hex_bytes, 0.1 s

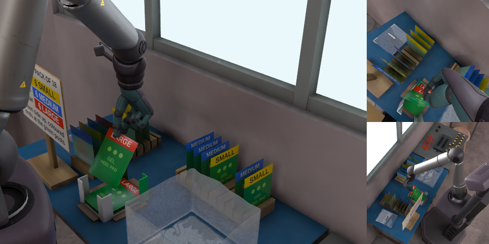R -155 548 952, -41 84 -36, 52 54 66, 0, tips 15 39 124, 16 53 125, 6 44 65, -11 42 57, -22 41 52. Base. Camera 707, 0 48 88, 100 -1 0

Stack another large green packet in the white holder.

78E804857800800800FFF800800800800800800800800800800800800800800800800800800
